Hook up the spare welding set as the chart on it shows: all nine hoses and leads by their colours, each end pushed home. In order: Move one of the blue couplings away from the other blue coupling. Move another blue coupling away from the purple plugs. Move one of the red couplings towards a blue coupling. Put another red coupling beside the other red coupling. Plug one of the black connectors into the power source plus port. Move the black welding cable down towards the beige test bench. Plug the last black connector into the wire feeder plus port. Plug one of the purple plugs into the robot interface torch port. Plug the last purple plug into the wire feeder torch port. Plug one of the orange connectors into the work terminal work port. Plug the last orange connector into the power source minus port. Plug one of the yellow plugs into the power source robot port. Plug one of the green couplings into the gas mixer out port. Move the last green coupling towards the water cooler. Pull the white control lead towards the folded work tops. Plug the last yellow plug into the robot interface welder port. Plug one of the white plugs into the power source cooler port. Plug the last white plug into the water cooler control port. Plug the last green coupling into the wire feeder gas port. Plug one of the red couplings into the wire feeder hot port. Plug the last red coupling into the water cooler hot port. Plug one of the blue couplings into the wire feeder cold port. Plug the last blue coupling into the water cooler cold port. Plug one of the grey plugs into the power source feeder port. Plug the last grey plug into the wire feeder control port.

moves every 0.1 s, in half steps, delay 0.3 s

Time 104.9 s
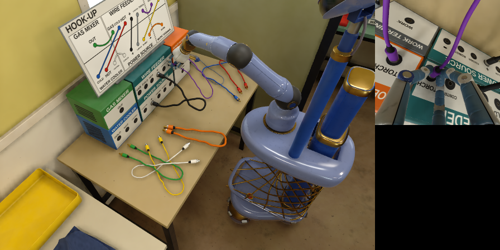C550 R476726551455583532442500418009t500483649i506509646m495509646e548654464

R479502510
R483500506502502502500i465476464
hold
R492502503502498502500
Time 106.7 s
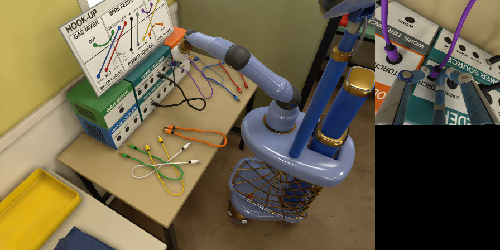C550 R475726552456584533441500419009t500483649i507509646m497509646e546656465

Rt500485497i500501500m495499501
Rt500478500i498499500m493497502
Rt500483502m490496503
Rm488495503
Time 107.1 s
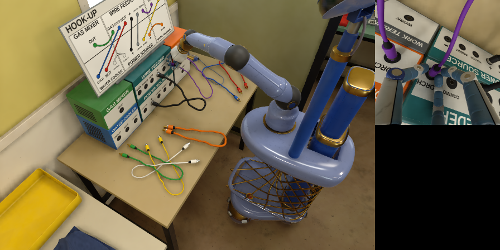C550 R474726552456584532441500419018t500473646i510511646m493507645e546656465

Rt500498502m486494504
Rm486493503
Rm486493502
Rt500501500m487493501
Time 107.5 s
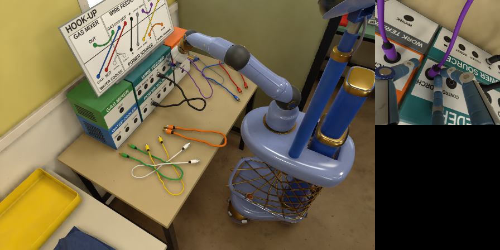C550 R474726551455584532442500419032t500452647i508510646m491506647e546656465

R502498504m488493500
R511486493m489494500
R522472478m491495499
R543460458500500498500m499500499
R553456439500496498500t500502500i501498500m508505499
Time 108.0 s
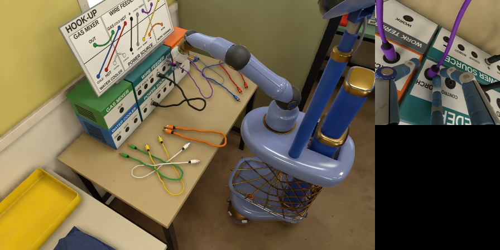C550 R474726551455584532442500419032t500453647i508510646m488505648e546656465

R533464411500486500500t500503500m509505500
R503478390502476502500t500503499i501497500
R485488378502472502500
R479492375500470502500m502501500
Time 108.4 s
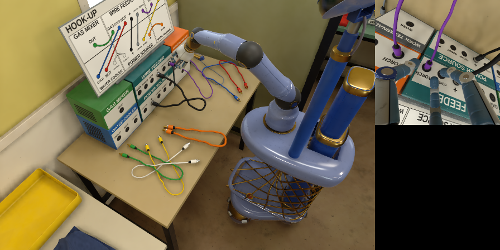C550 R483717540454583532444501417033t500454647i509509646m484503647e556648457

R476504379500470502500i501499501
R476518385500474502500
R480540401500482502500
R484562420498488500500
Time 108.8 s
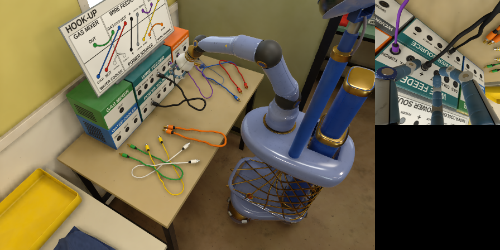C550 R480715517447582524460501409029t500456647i509507646m489505647e569641448

R488578440498494500500t500501500
R491586453
R493590455
R493590455
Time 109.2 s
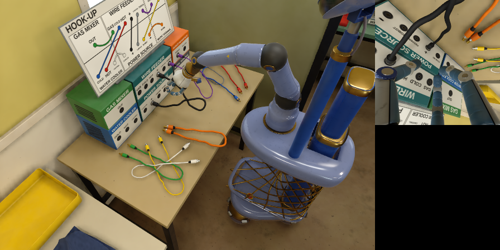C550 R475725494444581516474501404029t500456646i510506647m490506647e572641443

R490590457
R490588457
R494576463
R497562470
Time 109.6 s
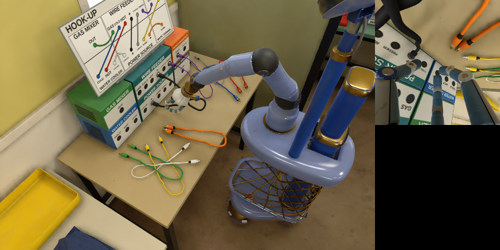C550 R473745484444581516474501403028t500457646i510506647m490506647e566645442

R498534482
R499510494
R500500502
hold
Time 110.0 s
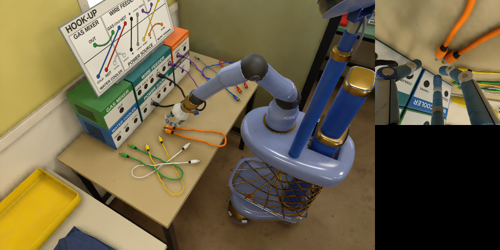C550 R472761476444581516474501403028t500457646i510506647m490506647e558650441

hold
hold
R502504500497498492500e497492532
R496504500495496487500e492492539
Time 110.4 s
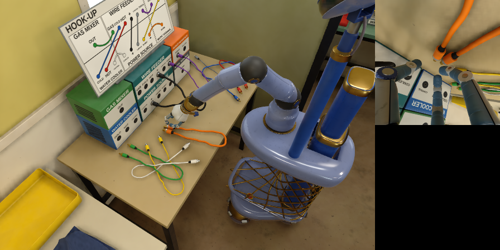C550 R471761476444581515474500403028t500457646i510506647m490506647e557652440

R494500503495496485500
R498504502496496483500
R498506500496496477500
R492514503490490459500
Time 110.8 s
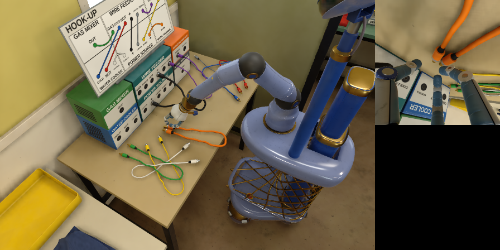C550 R471762476448585513476499403028t500457646i510506647m490506647e556651445

R491520505488488442500
R495524508491490447500
R497524506494494463500
R500524504496496481500
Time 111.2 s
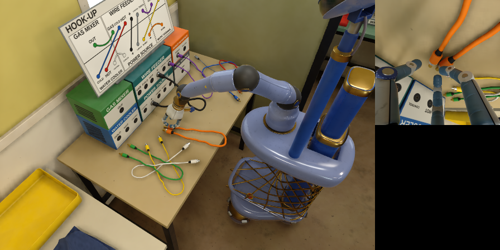C550 R470764476470595505481499402028t500457646i510506647m490506647e550659437

R501522508
R503514514
R502506518i500500499
R502504520
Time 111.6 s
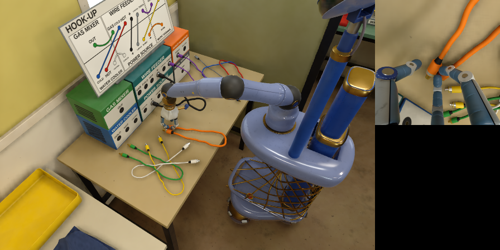C550 R470769477493600501485500401028t500457646i510506647m490506647e540672440

R502506520500504500500i500499499
R502504518500512500500
R502502518500518500500
R504500521500520500500i501499501
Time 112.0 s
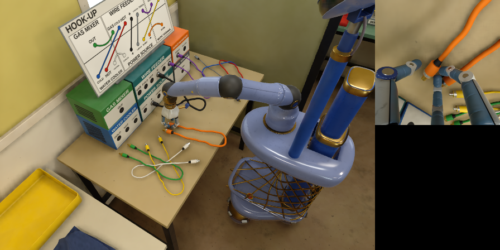C550 R471771481493600501485500401028t500457646i510506646m490506647e538673442

R504500521500520500500i501499502
R504500519500520500500i502499502
R502500516502518500500
R501500510502510500500i501500500
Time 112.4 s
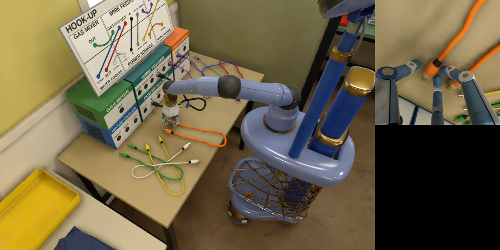C550 R472772485493600501474500403028t500457646i510506646m490506647e537674443

R502500504500504500500i499500499
hold
Ri498501498
hold
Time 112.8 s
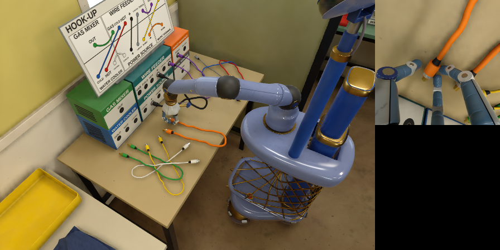C550 R472772488494600503463500407028t500457647i511505648m490506647e537675443

R500494500i499500500
R500474500500500502500i501500501
R502458498503500508500
R505460494509500525500t500499500
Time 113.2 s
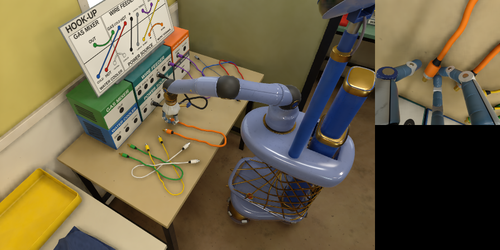C550 R472772488494600503462500407027t500458647i509506646m490506647e537675444

R505470488516502542500
R510474485521504550500
R511478487521502550500
R509486493517502534500
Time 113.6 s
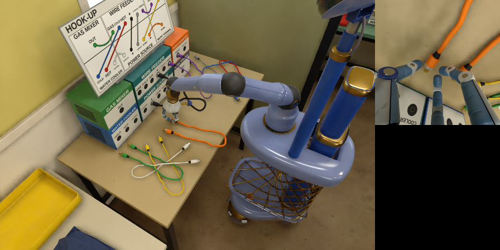C550 R471766487486599505463499407027t500459647i510506647m490506647e541669441

R508492499512504519500
R502496496507502515500
R502494496505500513500e513476531
R500492496505500513500e512482521
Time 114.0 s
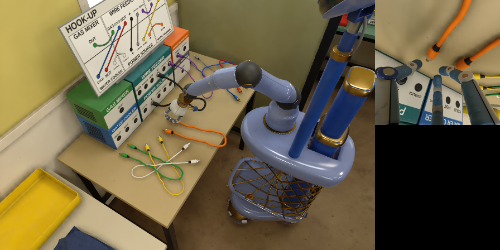C550 R472762485454587518462499407027t500458647i510506647m490506647e553656439

R504496498507500511500e509488515
hold
hold
hold
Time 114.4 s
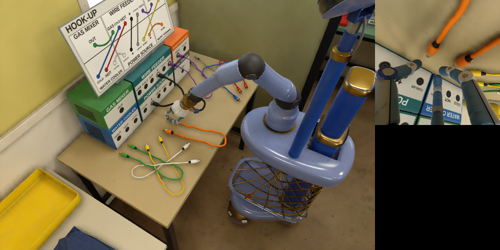C550 R472761484446581521462499407028t500458647i510506647m490506647e556651444

hold
hold
R505528507500504498500
R509556511500508498500
R503560508
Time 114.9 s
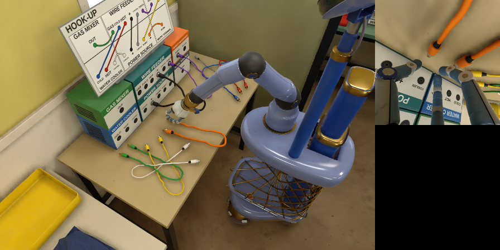C550 R472761484445580522462500407028t500457647i510506647m490506647e556650445

R502548504500502500500
R502526502
hold
R502500500
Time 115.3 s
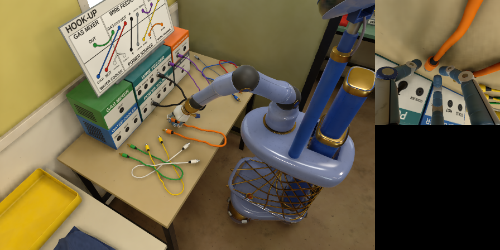C550 R473771486447581524459500409028t500457647i510506647m490506647e551659437

hold
Rt500510500m505497498
Rt500513504m505497499
Rt500516502i495496499
Rt500517500i492494498
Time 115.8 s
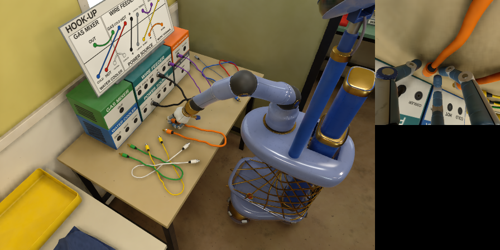C550 R474773486447581524459500409028t500457647i509506646m490506647e549663435

Rt500522496m502498499
Rt500524494i491492495m503496497
Rt500524493i490489493m505492496
Ri490484490m506487493
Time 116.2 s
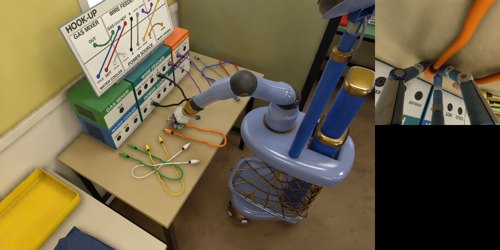C550 R474773486447581524459500409016t500470650i508505647m493505647e549663435

Ri492480490m508483491
Ri493479489m510479488
hold
hold
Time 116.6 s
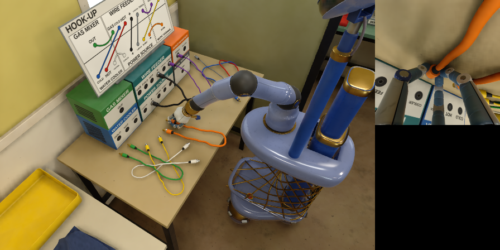C550 R474773486447581524459500409015t500475651i506509648m492508647e549663434

R500500502
hold
R500486500t500528488i487492491m512492492
R500462500t500540479i474485478m525484479
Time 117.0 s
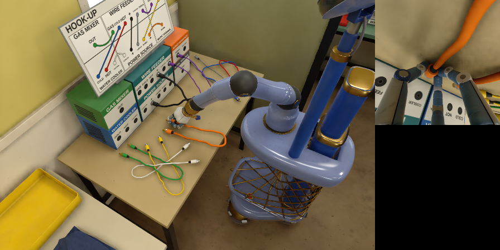C550 R474773486447581524459500409014t500472652i506505646m493505646e549663434

R500442502t500548470i465479464m534479465
R502438502t500545473i466475463m533476465
R500450500t500543474i467473463m533476466
R498474500t500542474i468473464
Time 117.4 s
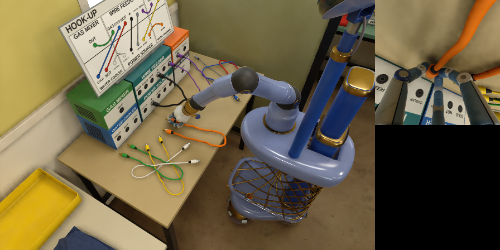C550 R474770486447581524459500409013t500474651i505508646m494508646e551659437

Rt500543473i467475465
hold
hold
hold
